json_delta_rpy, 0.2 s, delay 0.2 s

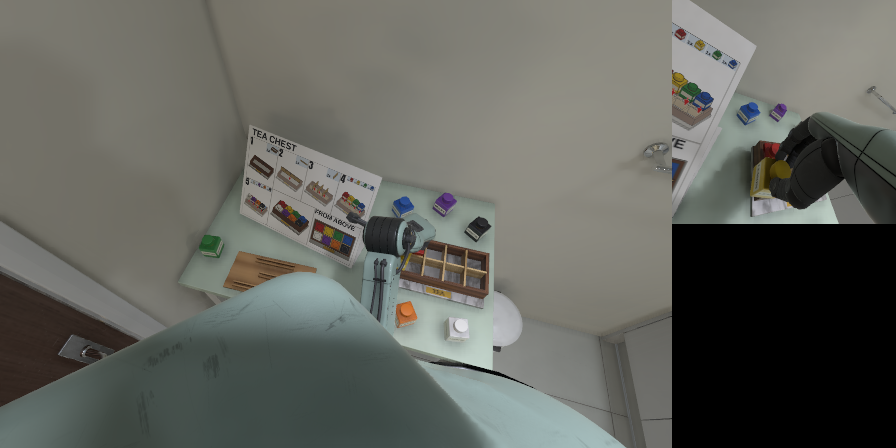R 410 338 154, 2 0 -100, 97 25 2, 25, tips 20 34 148, 30 78 150, 8 78 150, -13 51 67. Base. Head 62 57. Camera 63 61 893, 26 48 -84, 88 -47 0

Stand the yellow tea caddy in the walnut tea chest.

{"arm": {"position": {"x": 43.8, "y": -6.1, "z": 7.0}, "rotation": {"roll": -0.4, "pitch": 0.2, "yaw": 3.1}, "grip": 0.09}}
